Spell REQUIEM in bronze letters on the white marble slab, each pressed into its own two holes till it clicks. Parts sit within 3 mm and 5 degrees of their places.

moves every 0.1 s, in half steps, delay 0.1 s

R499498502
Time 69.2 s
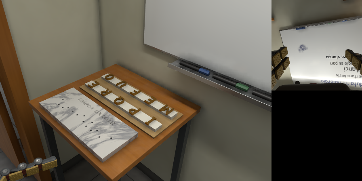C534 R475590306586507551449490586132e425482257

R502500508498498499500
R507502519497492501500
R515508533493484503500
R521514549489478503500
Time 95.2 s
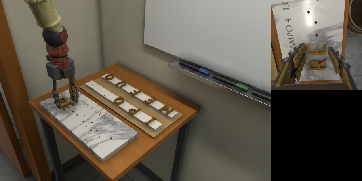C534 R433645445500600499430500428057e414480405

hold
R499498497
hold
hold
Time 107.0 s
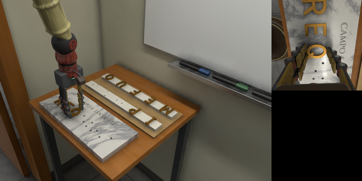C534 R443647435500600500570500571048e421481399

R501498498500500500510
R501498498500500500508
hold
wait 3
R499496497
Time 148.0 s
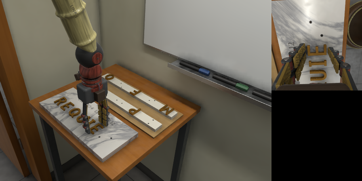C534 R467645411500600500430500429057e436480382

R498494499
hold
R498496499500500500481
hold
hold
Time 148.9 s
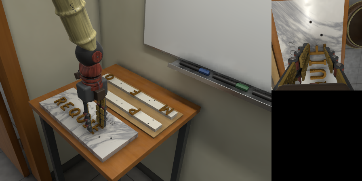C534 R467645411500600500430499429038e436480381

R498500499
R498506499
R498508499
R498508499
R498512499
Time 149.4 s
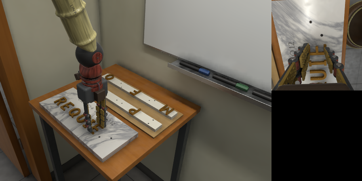C534 R467646411500600500430500429038e437481382

R499518497
R499522497
R500496500
R498496499
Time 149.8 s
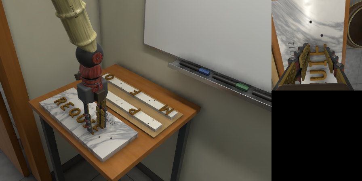C534 R467646411499600499430499429039e437481382

hold
hold
hold
hold
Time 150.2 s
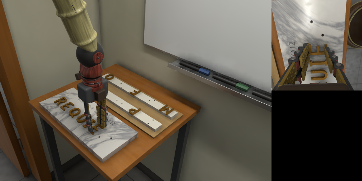C534 R467646412500600500430500429038e437481382

R498486496
R501474498
R519462507
R537458516500500500517
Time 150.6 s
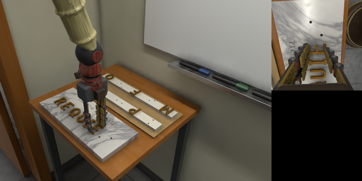C534 R468643411500600500430499429038e436478380

R564464530
R583474538
R594482542
R597486542
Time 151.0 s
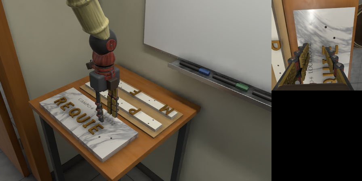C534 R480637417499600500430499429041e439478380

R597490542
R597492542
R596496543
R594498545
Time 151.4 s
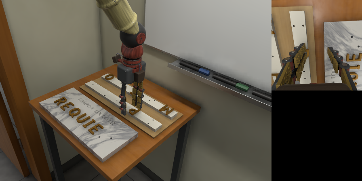C534 R504635427499600499430499429055e450490383

R594502542
R590506540
R581508537
R568510531
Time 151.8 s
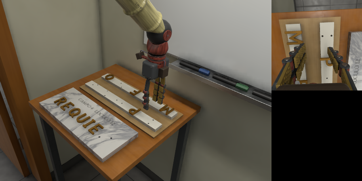C534 R524637436498600499430498429055e458506386

R553512524
R539514517
R523512512
R511512505
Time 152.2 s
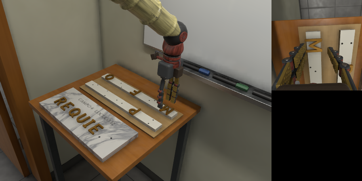C534 R535640441499600499430498429055e462518387

R503506502
hold
hold
hold
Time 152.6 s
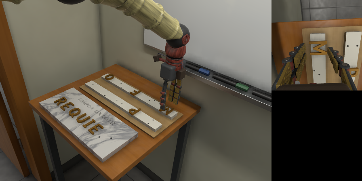C534 R536642442499600500430499429055e463520387

hold
hold
R496494500
hold
hold
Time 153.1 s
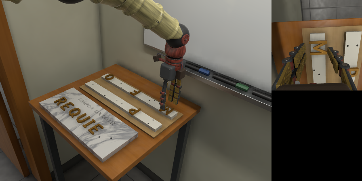C534 R536642442499600500430499429055e463520387

R497496498
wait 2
R498502496501498498500
R499510494
R498514496
R497514498
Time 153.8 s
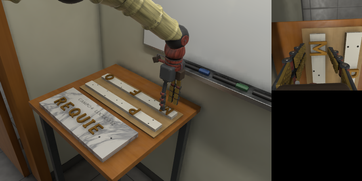C534 R536643441500600500430500428055e463520387

R497510498
R497506498
hold
hold
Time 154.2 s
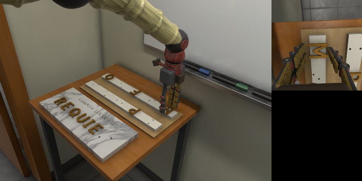C534 R537646441500600500430500428055e463523387

R497496498501500498473
hold
hold
R497496501
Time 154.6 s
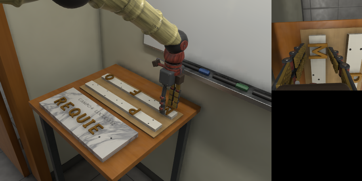C534 R536647441501600500430501428055e463522387

hold
hold
hold
hold
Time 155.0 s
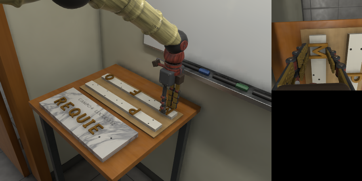C534 R536647441501600500430501428042e463523387

hold
hold
hold
hold
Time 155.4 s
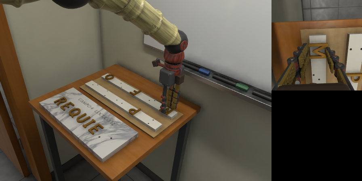C534 R536647441501600500430501428041e463522387

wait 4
R497486498
R495474497
R490462494
R478458486499498502500
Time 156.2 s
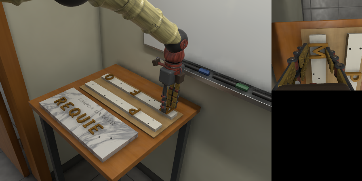C534 R536644441501600501430501428040e462518387

R457458471499484502500
R438460459500464500500
R428470453500434500500
R428478453499408502500
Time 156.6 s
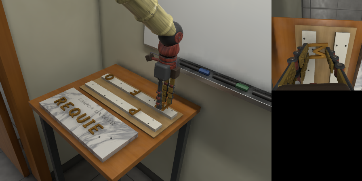C534 R529637436501600501440501420040e459505384

R435486457496396502500
R443490462496394502500
R449494465498394503500
R450494466499394502500
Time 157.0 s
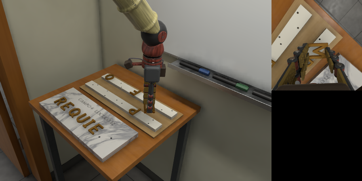C534 R514635426500600500518500402040e452491380

R452492467500394500500
R451494469499392502500
R451496469499392502500
R452498467499394502500
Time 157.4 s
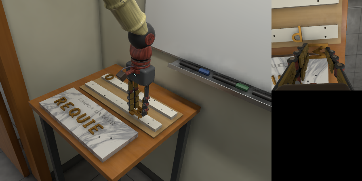C534 R505634420500600500576500435040e449485378

R450498466500394500500
R449498465500394500500
R443500462499396502500
R437504461499402502500
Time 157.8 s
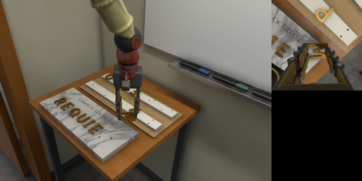C534 R493635413500600500598500518040e444479375

R436510460499416502500
R438512459500434500500
R447516464500460500500
R459518472500480500500
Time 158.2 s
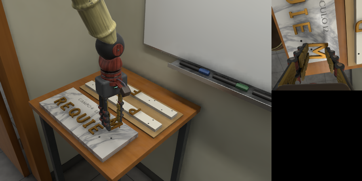C534 R482637405500600499576500565040e441476374

R473518483
R486514492
R493506496
R497500498
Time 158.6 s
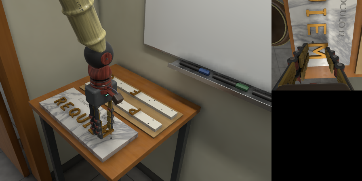C534 R476642401500600499570501571040e440478374

hold
hold
R498498499
R501500498
R501504498
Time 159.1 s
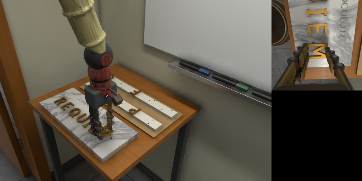C534 R476642401500600499570500571040e441478374

R499506497
R497508498
R497508498
R498506499
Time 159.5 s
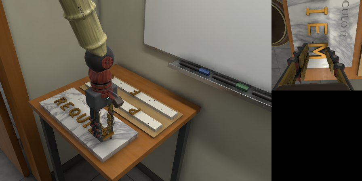C534 R476644401500600499570501571040e442480374

R498506499
R498506499
R498506499
R498502499
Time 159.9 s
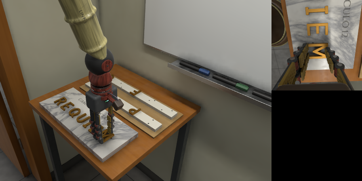C534 R476647401500600499570500571040e443481375

hold
hold
R498498499500500500511
hold
hold
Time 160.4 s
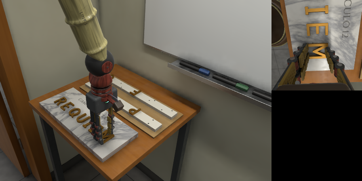C534 R476647401500600499570500571040e443482375

hold
hold
R497496501
R497494501
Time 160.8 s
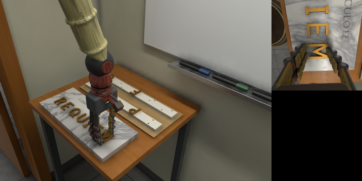C534 R476647401500600499570501571051e443482375

R497490498
R498488499
R498486499
R498488499
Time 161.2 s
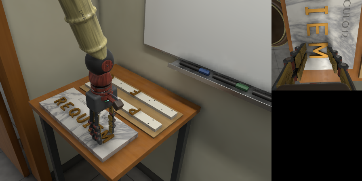C534 R476646401500600499570501571052e442481375

hold
R498494499
R498496499500500500470
hold
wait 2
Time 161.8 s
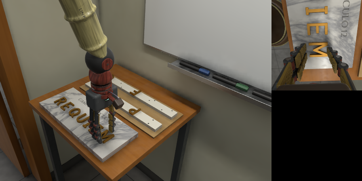C534 R476645401500600499570501571051e442480374

hold
hold
hold
hold
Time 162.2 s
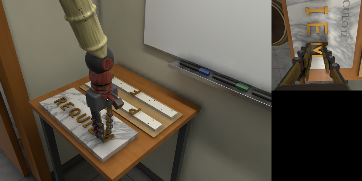C534 R476645401500600499570501571022e442480374

R496498500
R496502500
R498506499
R498508499
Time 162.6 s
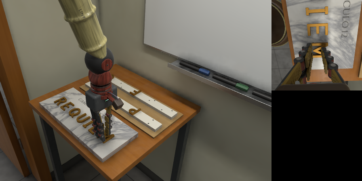C534 R476646401500600499570501571022e442480375

R498510499
R497514498
R497518498500500500500
R497524498
